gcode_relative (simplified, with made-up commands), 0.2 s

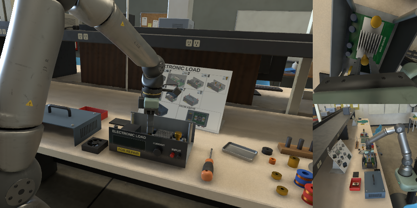R 456 -147 79, 0 0 -100, -95 -32 0, 24. Base. Camera -194 -362 388, 91 28 -30, 31 -95 6

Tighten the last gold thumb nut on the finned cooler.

G91 G1 X-0.3 Y0.6 Z0.0 A0.0 B0.0 C-1.7 S0.0
